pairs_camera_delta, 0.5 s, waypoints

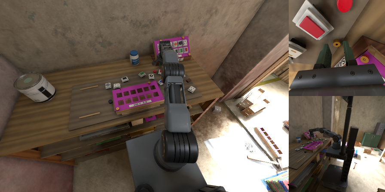R 155 -255 946, 8 47 88, -76 -53 36, 32. Base. Camera 677, 0 -57 -82

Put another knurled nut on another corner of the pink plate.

position x=-1 y=+11 z=+15 rotation rx=-0.1 ry=+0.0 rz=+0.0 | base forward=+0 left=+0 turn_left=+0.0
